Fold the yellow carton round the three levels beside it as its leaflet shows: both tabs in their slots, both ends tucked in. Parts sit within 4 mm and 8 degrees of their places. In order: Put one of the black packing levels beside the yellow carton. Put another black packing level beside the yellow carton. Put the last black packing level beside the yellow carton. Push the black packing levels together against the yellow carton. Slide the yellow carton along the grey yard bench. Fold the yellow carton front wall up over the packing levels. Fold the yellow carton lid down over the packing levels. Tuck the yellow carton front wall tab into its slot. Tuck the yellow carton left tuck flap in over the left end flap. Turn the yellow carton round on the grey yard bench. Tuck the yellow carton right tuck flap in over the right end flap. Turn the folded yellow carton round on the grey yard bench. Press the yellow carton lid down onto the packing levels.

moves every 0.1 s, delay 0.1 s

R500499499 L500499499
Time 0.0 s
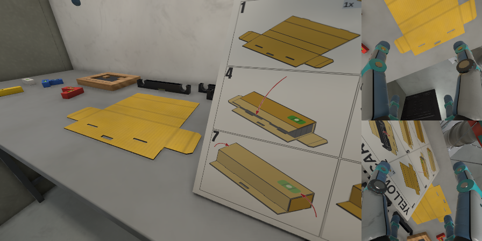C531 R528476289500600500400499508126t500427623i572500623m500572623r428500623e599435276 L445483324500600501600500492126t500573623i573500623m500427623r427500623e387442281 E505530

E491498
E467491
L500498499 E434483
E401474
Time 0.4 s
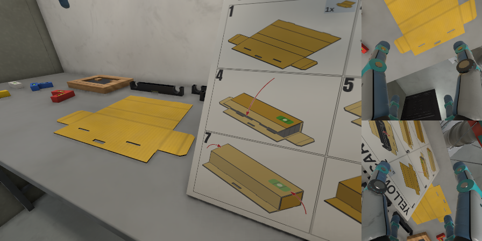C530 R524477290500600500400500501126t500427623i572500623m500572623r428500623e595435283 L438484320500600500600500500126t500573623i573500623m500427623r427500623e383443273 E500529

E377468
E367465
E371466
E391472
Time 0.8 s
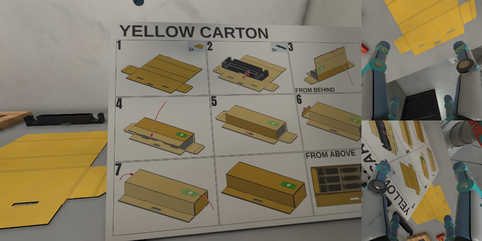C522 R488480293500600500413500451126t500427623i572500623m500572623r428500623e554439321 L399487276500600501587500549126t500573623i573500623m500427623r427500623e375446208 E471521

E422480
hold
hold
hold
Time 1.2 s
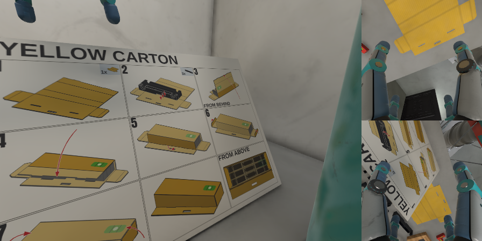C517 R467482285500600500433500426126t500427623i572500623m500572623r428500623e520441333 L388490240500600501567500575126t500573623i573500623m500427623r427500623e387449168 E452516

hold
hold
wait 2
R495496497 L496500486500501500500t500492500i492500500m500508500r508500500
R489494495 L490502471500503500500t500488500i488500500m500512500r512500500
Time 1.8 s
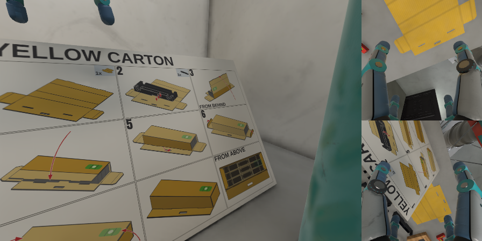C517 R466482284500600500434499425126t500427623i572500623m500572623r428500623e519441334 L387490238500600501566500575126t500572623i572500623m500428623r428500623e388449167 E451516

R483492491 L484503455500504500500t500489500i489500500m500511500r511500500
R480491490 L481504445500505500500t500491499i489500499m500511499r511500499
R477490490 L479504440500506500500t500494500i489500500m500511500r511500500
R475489489 L478504438500506500500t500495500i489500500m500511500r511500500
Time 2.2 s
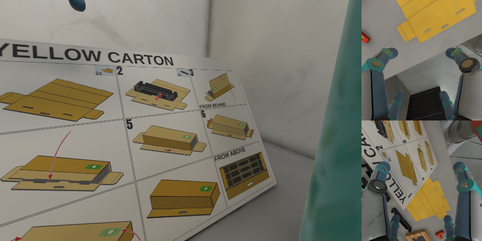C517 R458479281500600500434500425126t500427623i572500623m500572623r428500623e513440329 L380492218500600501571500571101t500558623i557500623m500443623r443500623e389451150 E451516

R477490490 L479504441500506500500t500495500i495500500m500505500r505500500
R480492492 L481504446499506500500t500494500i495500500m500505500r505500500
R485493494 L485503457499504500500t500492500i496500500m500504500r504500500
R489494495 L489501469499503500500t500495500i486500499m500514499r514500499
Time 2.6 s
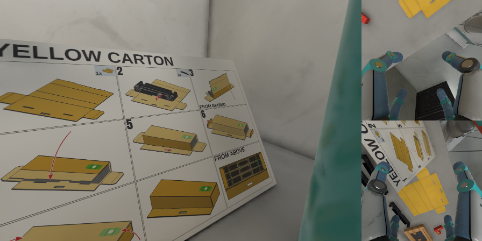C517 R448476277500600499434500425126t500427623i572500623m500572623r428500623e504439322 L371494193500600500577500564086t500551623i549500623m500451623r451500623e397453129 E451516

R495496497 L495500484t500501500i498500500m500502500r502500500
Lt500499500
hold
hold
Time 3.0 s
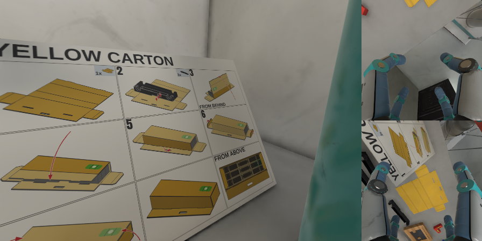C517 R446475276500600500434500425126t500427623i572500623m500572623r428500623e502438320 L369495188500600500578500563079t500548623i545500623m500455623r455500623e401454124 E451516

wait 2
L500498500
R501498499 L501497500
hold
L501498499
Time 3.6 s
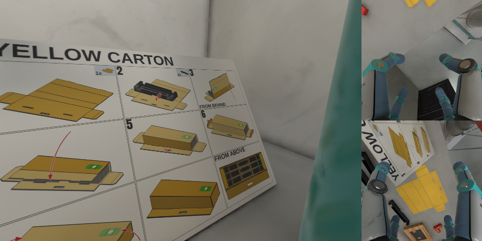C517 R446474276500600499434499425126t500427623i572500623m500572623r428500623e502438320 L369494188500600500578500563079t500547623i546500623m500454623r454500623e401454124 E451516

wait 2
B500500498
B499500491
B497500481
L501499500 B496500470
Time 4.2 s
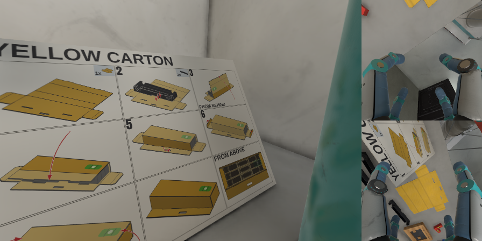C517 R446474276500600499434500425126t500427623i572500623m500572623r428500623e502438320 L369494188500600500578500563079t500547623i546500623m500454623r454500623e401453124 E451516

R502498499 B495499461
L500499501 B494498452
R500499501 B493497444
B492496436
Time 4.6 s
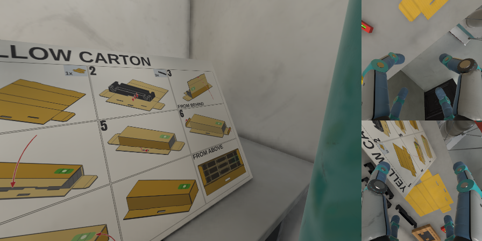C517 R446474276500600500434500425126t500427623i572500623m500572623r428500623e502438320 L369494188500600500578500563079t500547623i546500623m500454623r454500623e401454124 E451516

R501498500 L501499500 B491494428
B491492421
L500499502 B490491413
B489489410
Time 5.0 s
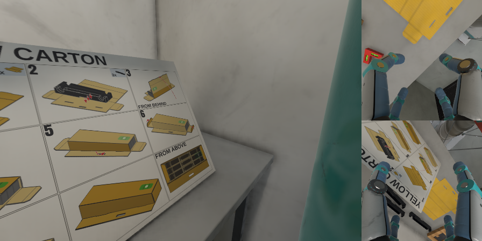C517 R446474276500600500434500425126t500427623i572500623m500572623r428500623e502438320 L369494188500600500578500563079t500547623i546500623m500454623r454500623e400454124 E451516

R501499500 B489486408
B489483406
B489481405
B490479404
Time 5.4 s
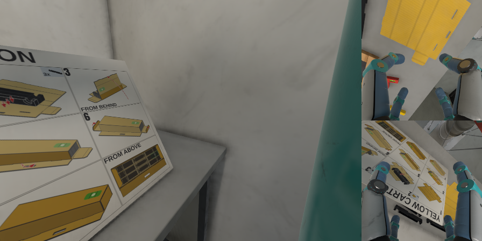C517 R446474277500600499434499425126t500427623i572500623m500572623r428500623e502438320 L369494188500600500578500563079t500547623i546500623m500454623r454500623e400454125 E451516

B491477406
B492474410
B494472415
B497471419
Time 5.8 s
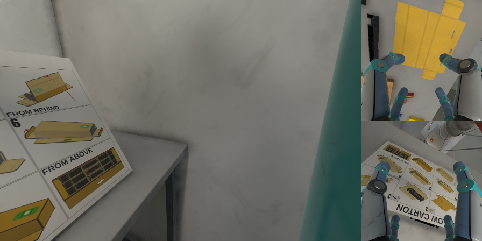C517 R446474277500600499434499425126t500427623i572500623m500572623r428500623e502438320 L369494188500600500578500563079t500547623i546500623m500454623r454500623e400454124 E451516

B499469431
L500499501 B500468449
B500466464
B501464478
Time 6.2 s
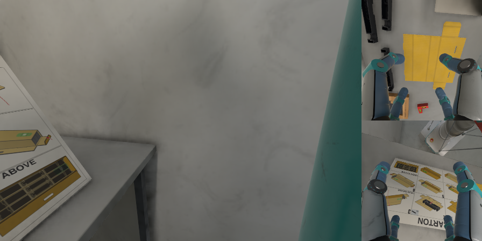C517 R446474277500600499434499425126t500427623i572500623m500572623r428500623e502438320 L369494188500600500578500563079t500547623i546500623m500454623r454500623e400454124 E451516

R501499498 L502498498 B502463487
hold
R500499499
hold
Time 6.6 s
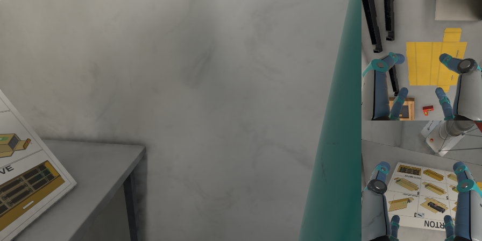C517 R446474276500600499434499425126t500427623i572500623m500572623r428500623e503438320 L369494188500600500578500563079t500547623i546500623m500454623r454500623e401453124 E451516

L501499499
R500499500 L500499499
hold
hold
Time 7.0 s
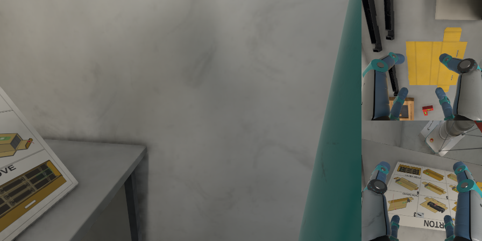C517 R446474276500600499434499425126t500427623i572500623m500572623r428500623e503438320 L369494188500600500578500563079t500547623i546500623m500454623r454500623e401453124 E451516

hold
hold
B500500500 E501500
E510501
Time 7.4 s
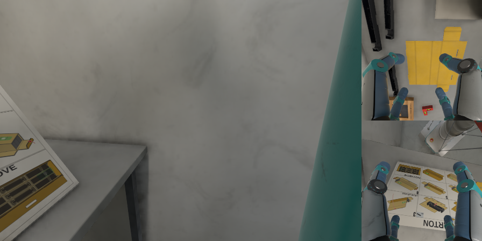C517 R446474276500600499434499425126t500427623i572500623m500572623r428500623e502438320 L369494188500600500578500563079t500547623i546500623m500454623r454500623e401454124 E451516

E529503
E555505
E584507
E611510
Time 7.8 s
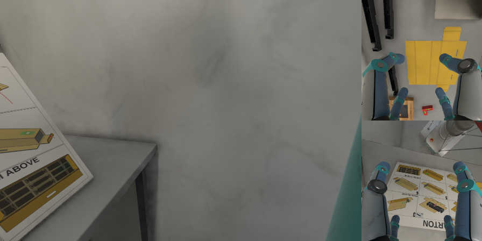C517 R452474282500600500427499432126t500427623i572500623m500572623r428500623e512438319 L366494201500600500584500554079t500547623i546500623m500454623r454500623e391453135 E457517

L501498498 E634512
L501498499 E652514
E664515
E668515
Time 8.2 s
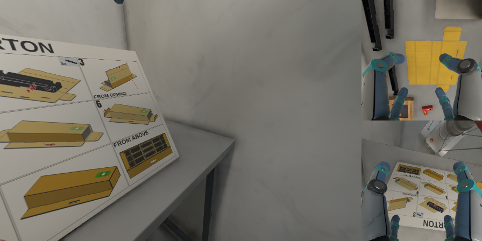C520 R488473299500600500402499479126t500427623i572500623m500572623r428500623e559437300 L373493274500600500600500504079t500547623i546500623m500454623r454500623e361452204 E488519

E666515
E657514
E643513
E622511
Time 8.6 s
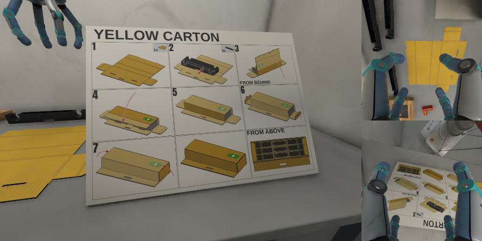C524 R541471289499600500413499549126t500427623i572500623m500572623r428500623e595435243 L438491346500600500577500437079t500547623i546500623m500454623r454500623e382450302 E529523

E597509
E567506
E538503
hold
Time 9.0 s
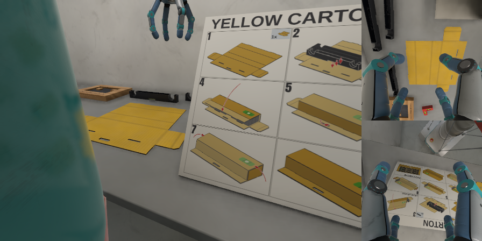C526 R565470264500600500445499583126t500427623i572500623m500572623r428500623e593434199 L500490362500600500540500409079t500547623i546500623m500454623r454500623e430449348 E556526

hold
hold
hold
hold
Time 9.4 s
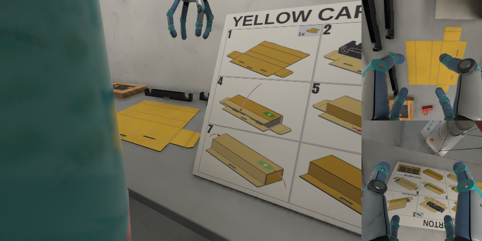C527 R568470260500600500450499586126t500427623i572500623m500572623r428500623e591434194 L508490362500600500535500406079t500547623i546500623m500454623r454500623e437449352 E560526

hold
L508506505t500499500i498500500m500502500r502500500
L518514510500501500500t500494499i492500499m500508499r508500499
L529522515t500498500i499500500m500501500r501500500
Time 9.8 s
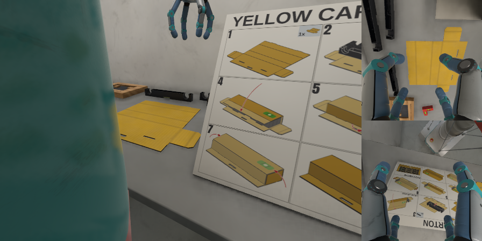C527 R568470260500600500450499586126t500427623i572500623m500572623r428500623e591434194 L509491363500600500535500406079t500547623i546500623m500454623r454500623e439450352 E560526

L536526519500502500500
L540530521
L541531521500502499500t500501500i502500500m500498500r498500500
L543534519
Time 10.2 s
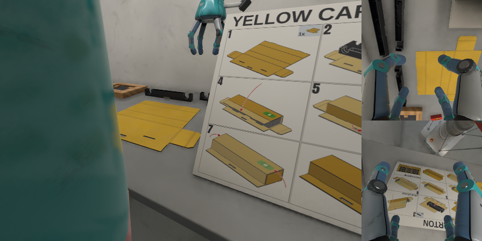C527 R568470260500600500450499586126t500427623i572500623m500572623r428500623e591434193 L524502370499600500533500406075t500544623i544500623m500456623r456500623e453454356 E560526

L543535516501501499500
L541534511501501500500e545518498
L536531506e540515495
L528524503
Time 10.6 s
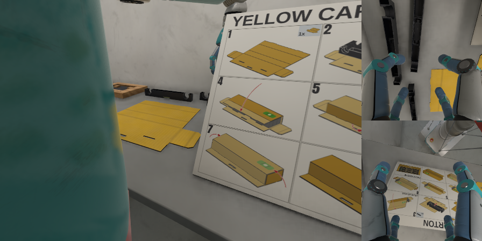C527 R568470260500600500450499586126t500427623i572500623m500572623r428500623e591434193 L543518378499600499531500405076t500545623i545500623m500455623r455500623e473463357 E560526

L519516501
L509508500
hold
hold
